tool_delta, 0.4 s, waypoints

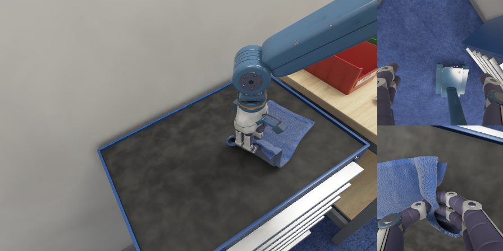R 96 528 368, 7 100 -3, -68 2 -73, 0, tips 0 -19 144, 12 -1 145, -12 -2 144. L -248 369 -250, 0 100 0, 26 0 97, 126, tips 0 75 145, 12 -74 147, -12 -74 147. Camera 1584, -10 76 65, 99 13 0

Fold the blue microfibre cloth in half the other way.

R500413487497510500499t500529485i500477485m500480488 L501501500500500500500
